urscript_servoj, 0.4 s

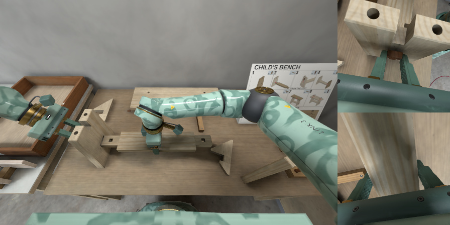R joints 81 4 -95 98 -142 105 -29, 379 49 845, 1 -1 -100, -100 0 -1, 80. L joints 85 87 -93 113 -79 72 -99, 378 324 920, 0 -62 -79, -100 1 0, 27. Torso joints 299. Base. Head 0 52. Camera 157 0 1328, 61 0 -79, 0 -100 0
servoj([1.4190, 0.0755, -1.6598, 1.7043, -2.4752, 1.8377, -0.4981]) # right
rq_move(71) # right
servoj([1.4787, 1.5179, -1.6273, 1.9697, -1.3771, 1.2639, -1.7237]) # left
rq_move(193) # left
set_torso([0.299])
set_base([0.000, 0.000, 0.0000])
set_head([0.0023, 0.9080])

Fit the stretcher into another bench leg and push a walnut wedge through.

servoj([1.4207, 0.0413, -1.6589, 1.6714, -2.4713, 1.8380, -0.4975]) # right
rq_move(94) # right
servoj([1.4758, 1.5169, -1.6286, 1.9727, -1.3781, 1.2567, -1.7197]) # left
rq_move(255) # left
set_base([0.000, 0.000, -0.0003])
